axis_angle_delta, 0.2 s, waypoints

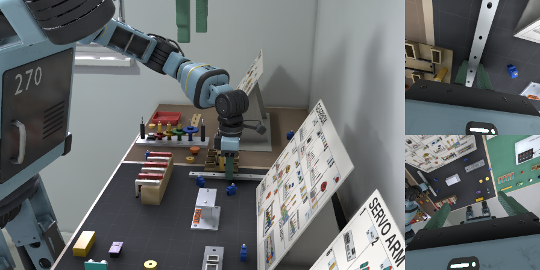R 430 -42 478, 0 0 -100, 0 -100 0, 110. L 430 356 21, -1 1 -100, 14 -99 -1, 21. Base. Camera 650 -871 600, -22 91 -35, 97 24 0

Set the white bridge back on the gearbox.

right position: 0.0 0.1 -0.1; rotation: 0.07 -0.99 -0.08 0.1
left position: 0.0 0.0 7.0; rotation: -0.53 0.56 -0.64 0.2; gripper: 1.0
base: 0.0 0.0 0.0
